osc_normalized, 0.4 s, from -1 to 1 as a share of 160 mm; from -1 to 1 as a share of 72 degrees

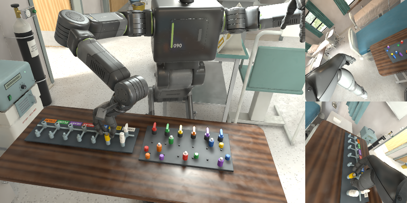R 445 -334 935, 0 0 -100, -64 -77 0, 23, tips 15 28 124, 23 66 125, 6 66 125, -10 40 64, -22 39 59. L 354 269 1226, 0 0 -100, -100 0 0, 96, tips 15 12 123, 21 -106 124, 4 -106 125, -13 -107 122, -28 -104 102. Base. Camera 1052 -239 1476, -82 8 -57, 9 100 0

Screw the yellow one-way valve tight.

[-0.004, -0.003, 0.002, 0.001, 0.001, 0.674, 0.51, 0.000, 0.000, 0.000, 0.000, 0.000, 0.000, 0.000, 0.000, 0.000, 0.000, 0.000, 0.006, 0.000, 0.000, 0.000, -0.002, 0.000, 0.001, 0.000, 0.000, 0.000, -1.00, 0.000, 0.000, 0.000, 0.000, 0.000, 0.000, 0.000, 0.000, 0.000, 0.000, 0.000, 0.000, 0.000, 0.000, 0.000, 0.000, 0.000, 0.000]
